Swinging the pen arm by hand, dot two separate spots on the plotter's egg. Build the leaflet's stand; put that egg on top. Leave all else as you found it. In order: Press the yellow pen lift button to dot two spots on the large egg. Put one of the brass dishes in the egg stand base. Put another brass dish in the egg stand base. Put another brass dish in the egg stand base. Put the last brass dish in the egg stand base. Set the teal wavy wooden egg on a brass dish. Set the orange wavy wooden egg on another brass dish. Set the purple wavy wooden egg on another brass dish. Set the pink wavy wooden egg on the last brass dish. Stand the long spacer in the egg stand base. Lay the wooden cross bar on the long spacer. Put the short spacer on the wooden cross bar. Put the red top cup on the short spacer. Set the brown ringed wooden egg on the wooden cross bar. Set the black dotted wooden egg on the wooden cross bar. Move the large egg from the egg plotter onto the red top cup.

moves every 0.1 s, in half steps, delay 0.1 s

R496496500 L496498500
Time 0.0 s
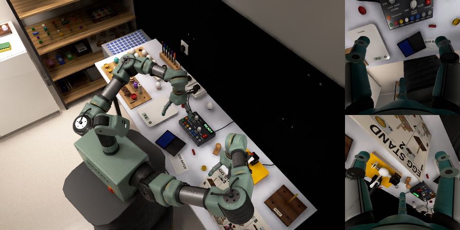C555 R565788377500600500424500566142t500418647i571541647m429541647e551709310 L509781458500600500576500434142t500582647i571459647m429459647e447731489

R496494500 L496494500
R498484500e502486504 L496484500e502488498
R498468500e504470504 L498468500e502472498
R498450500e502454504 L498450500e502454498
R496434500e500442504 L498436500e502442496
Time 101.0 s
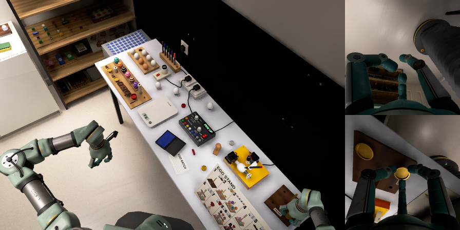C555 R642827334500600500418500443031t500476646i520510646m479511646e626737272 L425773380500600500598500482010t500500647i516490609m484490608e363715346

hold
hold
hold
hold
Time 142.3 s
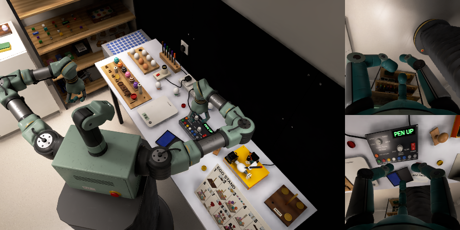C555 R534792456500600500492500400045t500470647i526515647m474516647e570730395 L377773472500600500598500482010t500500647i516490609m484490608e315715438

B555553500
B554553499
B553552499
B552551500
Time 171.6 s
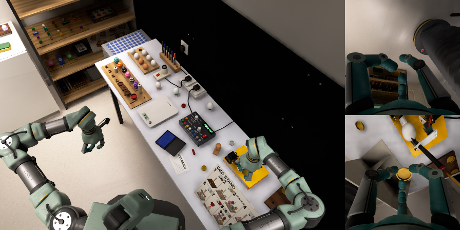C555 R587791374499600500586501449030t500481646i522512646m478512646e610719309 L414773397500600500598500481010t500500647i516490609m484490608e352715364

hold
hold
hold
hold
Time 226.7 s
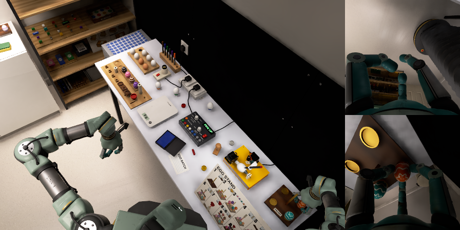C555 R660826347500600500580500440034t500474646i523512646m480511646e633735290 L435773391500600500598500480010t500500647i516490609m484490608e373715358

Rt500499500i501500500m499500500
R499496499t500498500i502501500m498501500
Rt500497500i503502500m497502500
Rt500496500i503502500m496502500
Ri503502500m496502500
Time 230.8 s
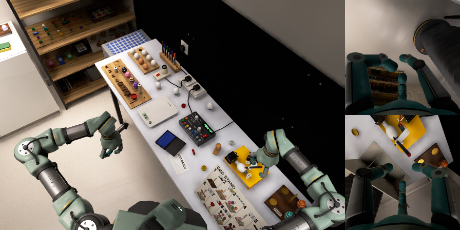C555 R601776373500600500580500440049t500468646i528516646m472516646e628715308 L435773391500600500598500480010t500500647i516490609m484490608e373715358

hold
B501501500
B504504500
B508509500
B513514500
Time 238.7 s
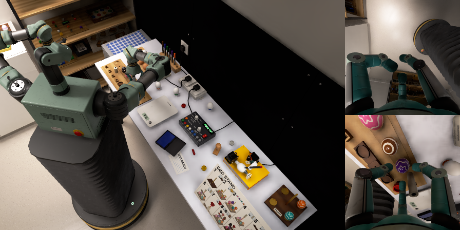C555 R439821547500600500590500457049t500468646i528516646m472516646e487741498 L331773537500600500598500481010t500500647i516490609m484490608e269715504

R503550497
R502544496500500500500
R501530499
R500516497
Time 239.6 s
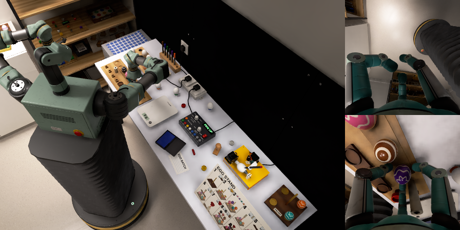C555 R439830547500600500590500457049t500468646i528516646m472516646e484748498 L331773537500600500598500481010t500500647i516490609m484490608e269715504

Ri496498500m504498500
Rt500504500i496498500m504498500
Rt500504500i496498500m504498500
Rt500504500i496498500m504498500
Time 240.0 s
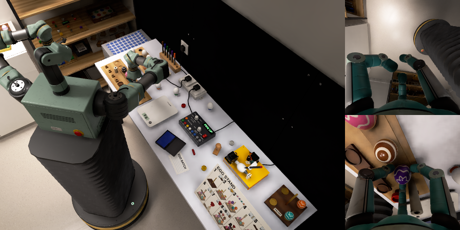C555 R439830547500600500590500457038t500473646i524513646m477514646e484748498 L331773537500600500598500481010t500500647i516490609m484490608e269715504

Rt500499500i499499500m499500500
Rt500502499i496498498m504497498
Rt500506498i492495497m508495497
Rt500509497i489494495m512493495
R502494496
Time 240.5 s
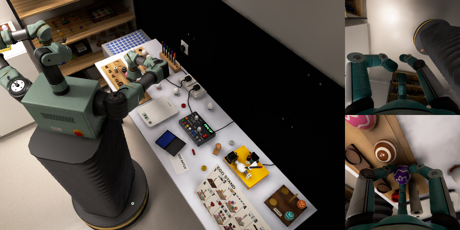C555 R439830547500600500590500457035t500473646i522512646m478513646e484748498 L331773537500600500598500481010t500500647i516490609m484490608e269715504

R502476496m510494496
R503452497i491495496
R514416495
R531386493
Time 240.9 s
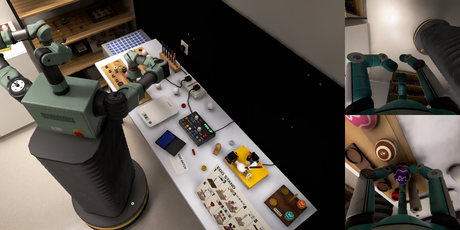C555 R440828547500600500590500457034t500474646i521512646m478512646e485746498 L331773537500600500598500481010t500500647i516490609m484490608e269715504

R562366484
R593362474
R624380454
R644408435
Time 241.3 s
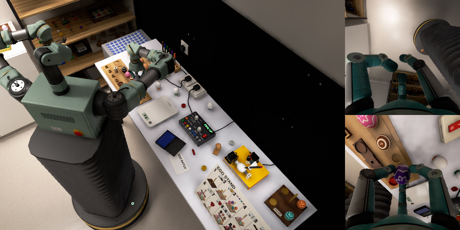C555 R447810545501600501590500457034t500474646i521512646m478512646e494734495 L331773537501600500598499481010t500500647i516490609m483490608e269715504

R655446414
R661476401
R663492394
R662494392
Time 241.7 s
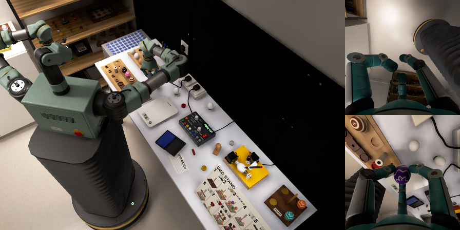C555 R469799535500600501590500457034t500474646i521512646m478512646e511726479 L331773537500600500598500481010t500500647i516490609m484490608e269715504

R654486402
R638482414
R605494436
R568512459
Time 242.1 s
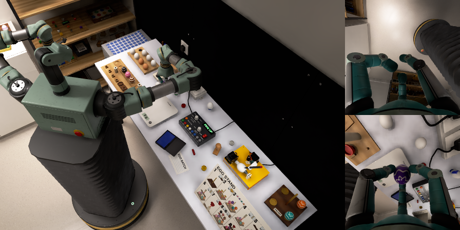C555 R494798520500600501590500457034t500474646i521512646m478512646e525724458 L332773537500600500598500481010t500500647i516490609m484490608e269715504

R535520479
R516514491
hold
hold
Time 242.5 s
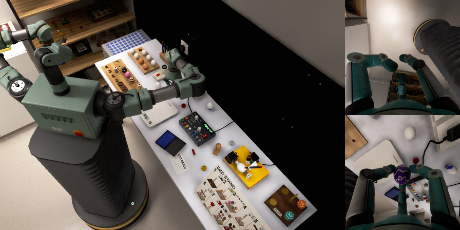C555 R502800515500600500590500457034t500474646i521512646m478512646e527725451 L332773537500600500598500481010t500500647i516490609m484490608e269715504

hold
hold
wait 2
R497498500
R494496500
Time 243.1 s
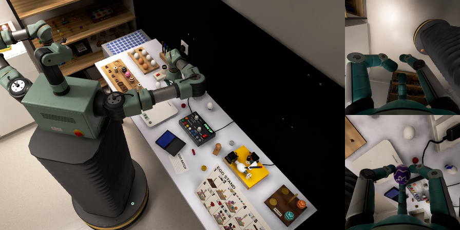C555 R503800515500600500590500457034t500474646i521512646m478512646e527725450 L332773537500600500598500481010t500500647i516490609m484490608e269715504

hold
hold
hold
hold
B499499500
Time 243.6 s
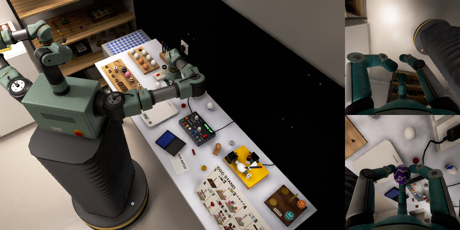C555 R502800515500600500590500457034t500474646i521512646m478512646e527725451 L332773537500600500598500481010t500500647i516490609m484490608e269715504

B495495500
R500498497 B490490500
Rt500509497i492494497m510493496 B484484500
B478478500
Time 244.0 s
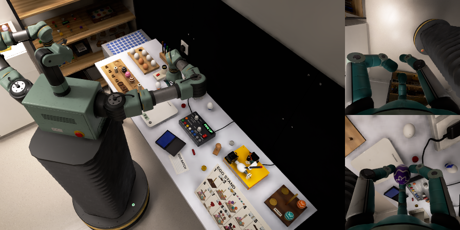C555 R504800513501600500590499457034t500474646i521512646m478512646e529725448 L333773535501600500598499481010t500500647i516490609m484490608e271715501

B473473500
B468468500
B464464499
B460460499
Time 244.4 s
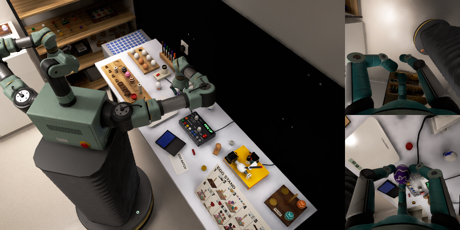C555 R514800498500600500590500457034t500474646i522512646m479512646e538725435 L343773520500600500598500481010t500500647i516490609m484490608e279715489

B456456500
B453453500
B451451500
B449449499
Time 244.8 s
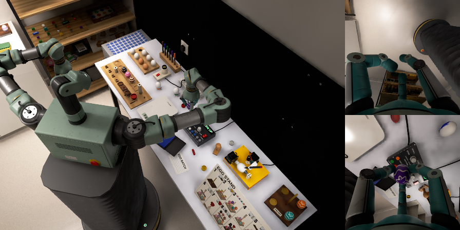C555 R529800476500600500590500457034t500474646i522512646m479512646e552725415 L358773499500600500598500481010t500500647i516490609m484490608e294715468

B448448499
B448448500
B448448500
B448448500
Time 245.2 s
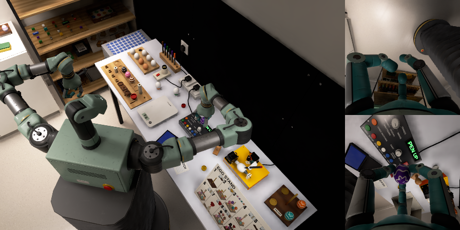C555 R546800450500600500590500457034t500474646i522512646m479512646e569725389 L376773473500600500598500481010t500500647i516490609m483490608e311715443

B449449499
B451451499
B454454500
B457457500
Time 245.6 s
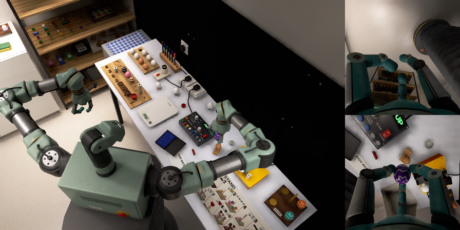C555 R563800425500600500590500457034t500474646i522512646m479512646e586725364 L393773448500600500598500480010t500500647i516490609m484490608e328715418

B461461500
B465465499
B469469500
B474474500
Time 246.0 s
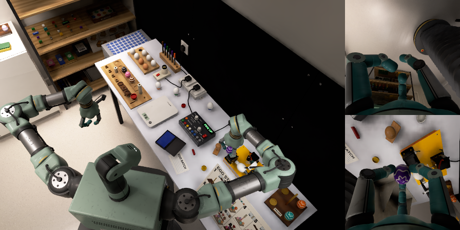C555 R576800407500600500590500457034t500474646i522512646m479512646e599725345 L406773430500600500598500480010t500500647i516490609m484490608e342715399

Ri491495497m509493496 B480479500
B485485500
B490491500
hold
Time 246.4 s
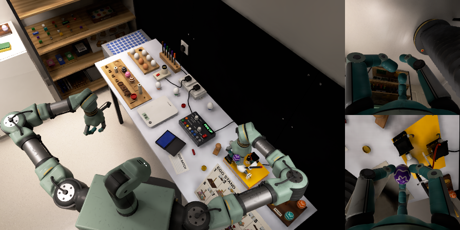C555 R583800397500600500590500457034t500474646i522512646m479512646e606725334 L412773420500600500598500480010t500500647i516490609m483490608e349715388

hold
hold
hold
hold
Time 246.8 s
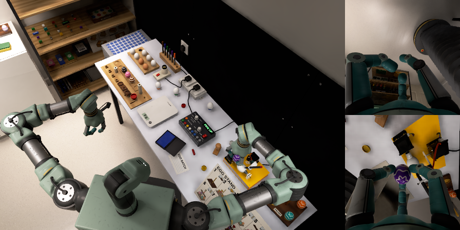C555 R582800397500600500590500457034t500474646i522512646m479512646e607725333 L412773420500600500598500480010t500500647i516490609m484490608e349715387

hold
hold
hold
hold
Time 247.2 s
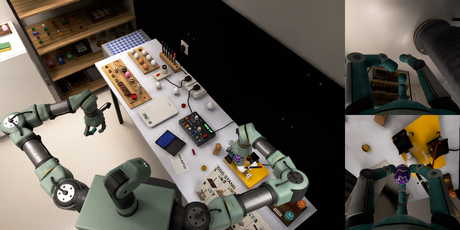C555 R583800397500600500590500457034t500474646i522512646m479512646e607725332 L412773420500600500598500480010t500500647i516490609m484490608e349715387

R510482505500502500500
R525468512500506500500
R561464531500514500500
R599472548500522500500
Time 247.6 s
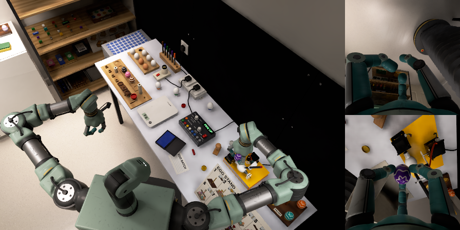C555 R585798398500600500589500455034t500474646i522512646m479512646e607724332 L412773420500600500598500480010t500500647i516490609m484490608e349715387

R637488548500532500500
R662502530500542500500
R668518484501550499500
R662530434501556499500
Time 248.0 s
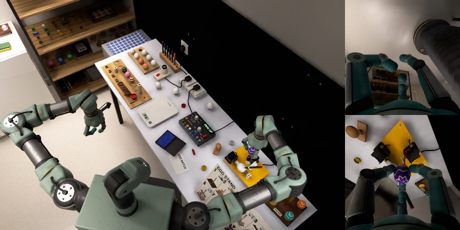C555 R605796405500600500581500441034t500474646i522512646m479512646e606724335 L412773420500600500598500480010t500500647i516490609m484490608e349715387

R650540391501558499500
R636546368501558499500
R624554355501556499500
R614562356500554497500
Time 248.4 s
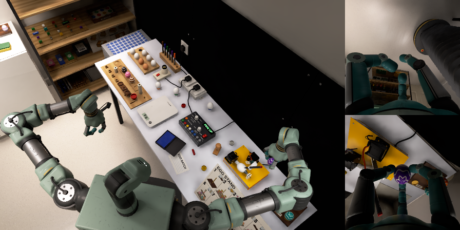C555 R628803390500600500559500419034t500474646i522512646m479512646e609727325 L412773420500600500598500480010t500500647i516490609m484490608e349715387

R600572366499548499500
R581578384499540499500
R554578417500528500500
R532568449
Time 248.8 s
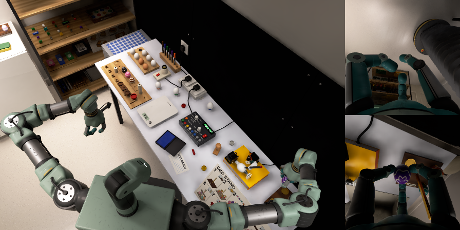C555 R643815371500600500537500407034t500474646i522512646m479512646e612731313 L412773420500600500598500480010t500500647i516490609m483490608e349715387

R512546475
hold
hold
hold
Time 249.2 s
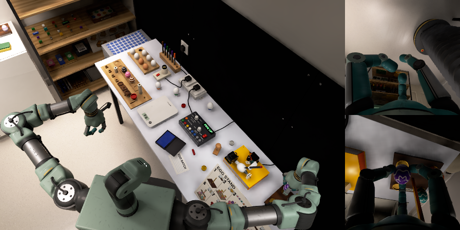C555 R646822366500600500533500406034t500474646i522512646m479512646e611734312 L412773420500600500598500480010t500500647i516490609m484490608e349715387

hold
R499502499
R497508497499502499500
R497514497
R497516497
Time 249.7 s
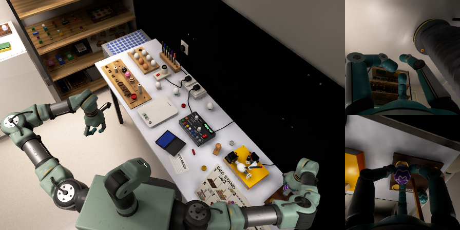C555 R646823366500600500533500405034t500474646i522512646m479512646e611734312 L412773420500600500598500480010t500500647i516490609m484490608e349715387

R497516497
R497514497
R497510500
R497504500
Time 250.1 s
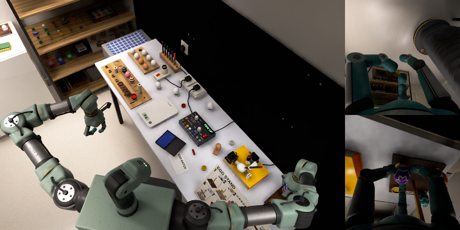C555 R646826366500600499532499405034t500474646i522512646m479512646e611736313 L412773420500600500598500480010t500500647i516490609m484490608e349715387

hold
hold
Rt500507497i493496497m506495497
Rt500502499i498499499m502498499
Rt500499500i501500500m499500500
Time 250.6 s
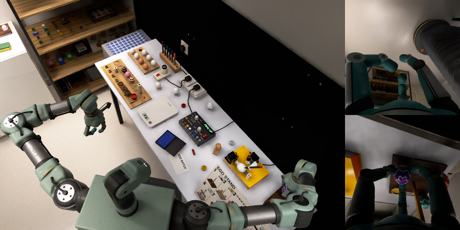C555 R646827366500600500532499405034t500474646i522512646m478512646e611736314 L412773420500600500598500480010t500500647i516490609m484490608e349715387

R497496497t500498500i502501500m499501500
Rt500497500i503501500m498501500
Rt500496500i504502500m497502500
R499496499t500495500i505503500m495503500
Rt500497500
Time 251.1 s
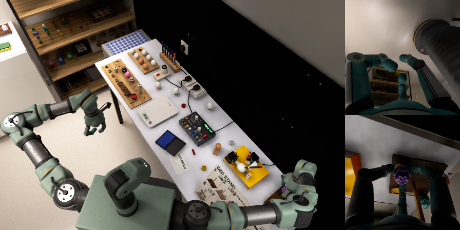C555 R646827366500600499532499405043t500470646i525514647m475514646e611736313 L412773420500600500598500480010t500500647i516490609m484490608e349715387

hold
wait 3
R499490499
R499468499
R496440501
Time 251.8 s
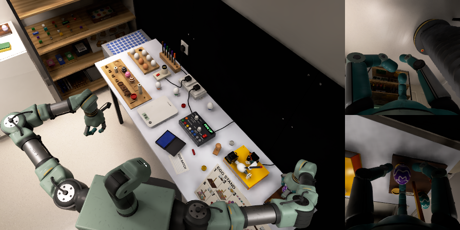C555 R646827366500600499532499405049t500468646i529516647m472516647e611736314 L412773420500600500598500480010t500500647i516490609m484490608e349715387

R482416519
R466404543
R445400573
R429400596e495468548
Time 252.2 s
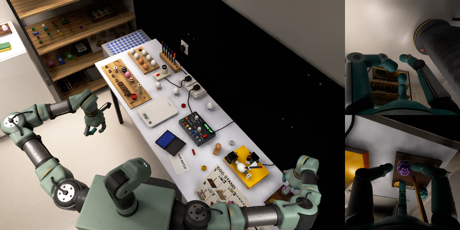C555 R645817368500600500532500405049t500468646i529516647m472516647e612732311 L412773420500600500598500480010t500500647i516490609m483490608e349715387

R414406613500500500500e492468570
R405414618
R396422621
R389430619
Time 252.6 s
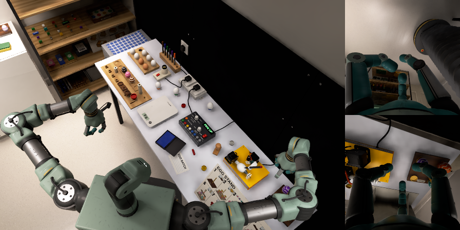C555 R633803384500600500532500405049t500468646i529516647m472516647e611728319 L412773420500600500598500480010t500500647i516490609m484490608e349715387

R374444606
R360460587
R345484548
R340504513
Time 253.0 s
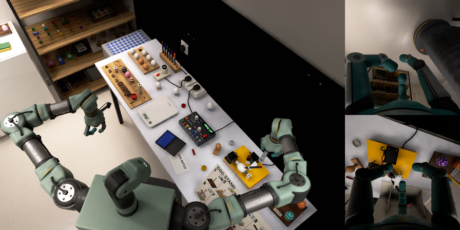C555 R615794401500600500532500405049t500468646i529516647m472516647e607724332 L412773420500600500598500480010t500500647i516490609m484490608e349715387

R349522479
R368530461
R397528457
R425524463
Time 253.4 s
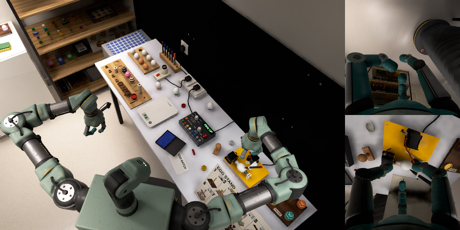C555 R592796402501600500532499405049t500468646i529516647m472516647e607725334 L412773420500600500598500480010t500500647i516490609m484490608e349715387

R453514476
R476506486
hold
hold
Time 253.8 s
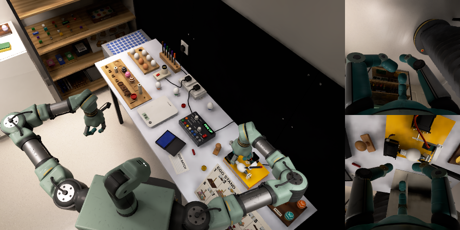C555 R583800397501600500532500405049t500468646i529516647m472516647e607727333 L412773420500600500598500480010t500500647i516490609m484490608e349715387

hold
hold
B501501500
B504504500
B509509500
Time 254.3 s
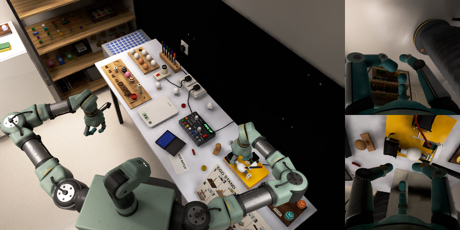C555 R582800397500600500532500405049t500468646i529516647m472516647e607727332 L412773420500600500598500480010t500500647i516490609m484490608e349715387

B514514500
B519519500
B524523500
B528528500
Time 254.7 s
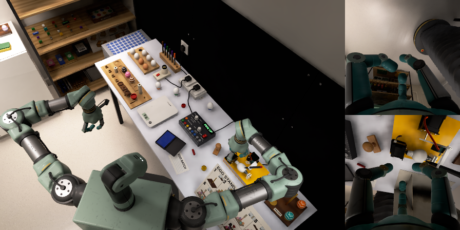C555 R578800403500600500532500405049t500468646i529516647m472516647e603727339 L408773426500600500598500480010t500500647i516490609m484490608e345715393

B532532500
B536536500
B540539500
B543542500
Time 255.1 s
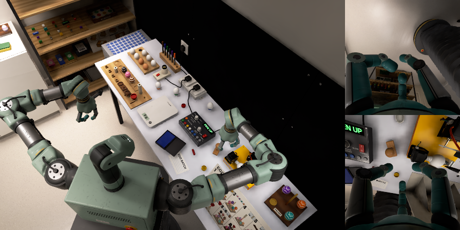C555 R568800419500600500532500405049t500468646i529516647m472516647e593727354 L398773441500600500598500480010t500500647i516490609m484490608e335715408

B546545500
B548548500
B550550500
B552551500
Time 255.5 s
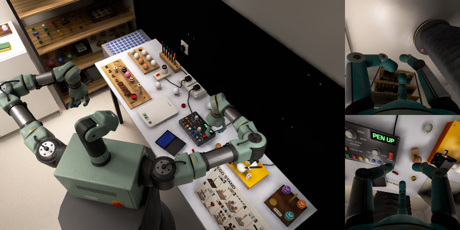C555 R553800441500600500532500405049t500468646i529516647m472516647e578727376 L383773464500600500598500480010t500500647i516490609m483490608e320715431

B553552500
B553553501
B554554501
B554553500
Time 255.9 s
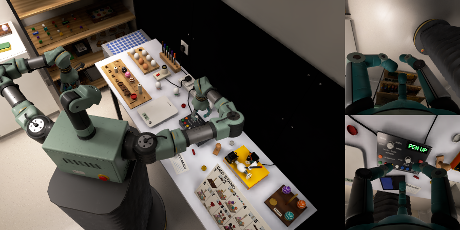C555 R536800467500600500532500405049t500468646i529516647m472516647e561727402 L366773490500600500598500480010t500500647i516490609m484490608e303715456

B553552500
B551551500
B550550500
B548547500
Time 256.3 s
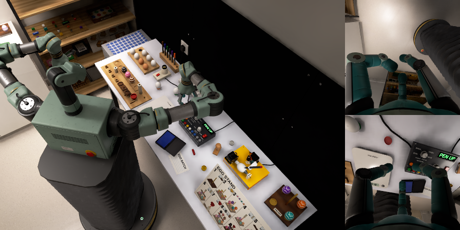C555 R518800493500600500532499405049t500468646i529516647m472516647e543727428 L348773516500600500598500480010t500500647i516490609m484490608e285715482

B546545500
B542542500
B539539500
B536535500
